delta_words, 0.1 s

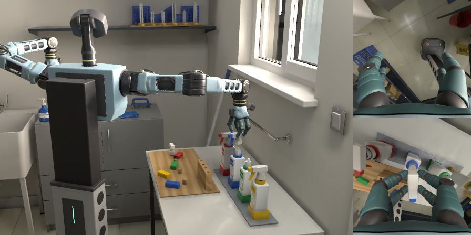R 284 567 1670, 1 100 -2, 51 -2 -86, 15, tips 19 -14 130, 19 17 130, -19 17 130, -19 -14 130. L -687 404 2081, 0 100 0, 95 0 -31, 112, tips 19 66 131, 19 -66 131, -19 -66 131, -19 66 131. Base. Camera 840, 0 28 96, 100 0 0

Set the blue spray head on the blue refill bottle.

R right 3 down 6 near 1 ccw 1 close 15t500526486i500458471m500459471r500539473 L right 0
